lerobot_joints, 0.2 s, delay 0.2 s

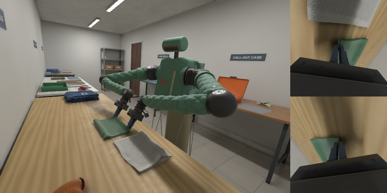R joints 68 60 -93 144 33 -91 10, 538 -230 832, 51 -13 -85, -82 21 -53, 4. L joints 84 34 -107 132 40 -79 3, 598 4 832, 51 -12 -85, 82 -21 53, 6. Torso joints 629. Base. Camera 1166 644 1264, -72 -65 -24, -68 74 6
{"right_j1.pos": 68.0, "right_j2.pos": 60.3, "right_j3.pos": -93.5, "right_j4.pos": 144.2, "right_j5.pos": 33.3, "right_j6.pos": -91.3, "right_j7.pos": 10.0, "right_grip.pos": 4, "left_j1.pos": 84.1, "left_j2.pos": 34.2, "left_j3.pos": -106.5, "left_j4.pos": 131.9, "left_j5.pos": 39.9, "left_j6.pos": -78.7, "left_j7.pos": 2.7, "left_grip.pos": 5, "t1.pos": 629.5, "forward.pos": 0.0, "left.pos": 0.0, "turn_left.pos": 0.0}

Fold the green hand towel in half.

{"right_j1.pos": 68.1, "right_j2.pos": 60.3, "right_j3.pos": -93.4, "right_j4.pos": 144.1, "right_j5.pos": 33.5, "right_j6.pos": -91.2, "right_j7.pos": 9.9, "right_grip.pos": 23, "left_j1.pos": 84.1, "left_j2.pos": 34.2, "left_j3.pos": -106.5, "left_j4.pos": 131.8, "left_j5.pos": 40.0, "left_j6.pos": -78.7, "left_j7.pos": 2.6, "left_grip.pos": 25, "t1.pos": 629.3, "forward.pos": 0.0, "left.pos": 0.0, "turn_left.pos": 0.0}
